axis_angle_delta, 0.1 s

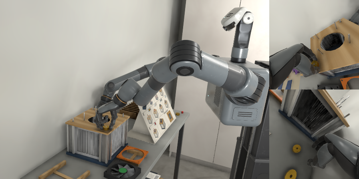R 670 -307 47, 8 -11 -99, 42 90 -7, 43, tips 17 17 124, 26 77 125, 6 77 124, -13 40 67. L 604 26 194, 0 0 -100, -99 13 0, 21, tips 18 -27 124, 25 -64 124, 6 -65 125, -13 -40 59. Base. Camera 501 1084 697, -1 -96 -29, -100 0 6

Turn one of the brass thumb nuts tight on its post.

right position: 0.0 0.1 0.0; gripper: 4.4; thumb: 0.0 0.0 0.0; index: 0.0 0.0 0.0; middle: 0.0 -0.1 0.0; ring: 0.0 0.0 0.0
left position: 0.3 0.4 0.0; rotation: 0.00 0.00 -1.00 24.0; gripper: 0.6; thumb: 0.0 -1.3 -0.3; index: 0.0 0.5 -0.1; middle: 0.0 0.7 -0.2; ring: 0.0 0.0 -0.1
base: 0.0 0.0 0.0
